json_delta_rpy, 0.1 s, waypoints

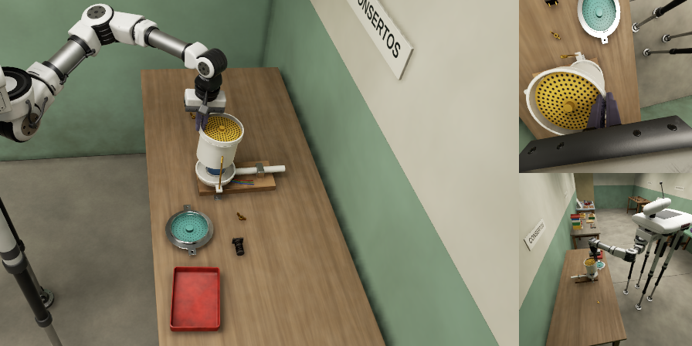R 705 -136 258, -8 5 -100, -93 36 10, 5. Base. Camera 182 -1041 1200, 45 52 -73, 83 -54 13

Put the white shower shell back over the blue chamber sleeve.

{"arm": {"position": {"x": -0.4, "y": 0.4, "z": -26.3}, "rotation": {"roll": -0.1, "pitch": -0.2, "yaw": 0.0}, "grip": 0.00}, "base": {"forward": 0.2, "left": 0.1, "turn_left": 0.0}}
